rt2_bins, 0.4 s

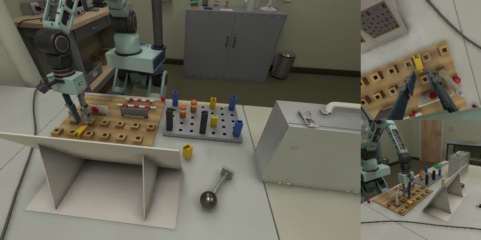R 507 26 77, 1 -1 -100, 4 -100 1, 35. Base. Camera 961 534 533, -76 -18 -63, -26 97 3

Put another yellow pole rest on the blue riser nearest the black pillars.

0 128 128 113 128 128 128 191 128 128 128
